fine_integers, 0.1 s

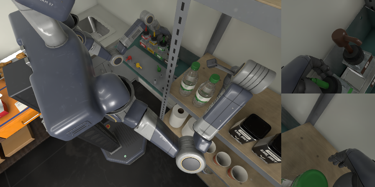R 493 -356 1230, 0 0 -100, 94 34 0, 96, tips 15 -12 123, 21 106 124, 4 106 125, -13 107 122, -28 104 102. L 606 160 1038, -1 0 -100, -96 29 1, 48, tips 14 -15 124, 24 -78 126, 7 -78 126, -10 -41 58, -22 -41 53. Base. Camera 59 -432 1744, 23 43 -87, 82 -57 -7
49273,-35622,123022,-18073,-25658,46,9600,1494,-1202,12307,2112,10563,12425,394,10632,12533,-1255,10667,12163,-2812,10436,10223,60632,15950,103848,18690,-25131,-71,4804,1435,-1523,12445,2428,-7808,12551,672,-7847,12558,-993,-4106,5835,-2182,-4093,5253,0,0,0

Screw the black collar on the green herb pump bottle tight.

49305,-35636,123000,-18078,-25667,69,9600,1492,-1200,12307,2112,10562,12425,393,10631,12533,-1256,10666,12164,-2813,10435,10223,60736,15863,103817,23681,-20485,-59,4778,1524,-1544,12447,2348,-7787,12552,664,-7812,12558,-993,-4006,6235,-2082,-3893,5753,-1,3,3
